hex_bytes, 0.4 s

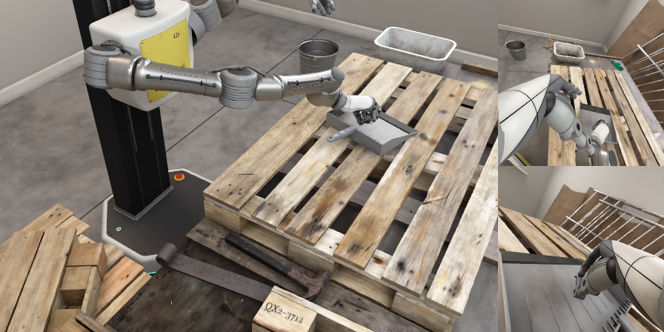R 419 941 1364, 44 89 8, 89 -44 -10, 0, tips 18 42 122, 20 60 123, 7 48 69, -11 46 61. L 234 583 1480, 48 66 -58, -50 -34 -80, 104, tips 9 10 133, 25 -112 135, 7 -113 135, -11 -113 131. Camera 1095, 0 64 77, 100 0 0

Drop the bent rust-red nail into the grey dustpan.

7DF7F97F3800800800FFF8008008008008008008007FD8118008008007FC8137F4800800800000800800800800800800800800800800800800
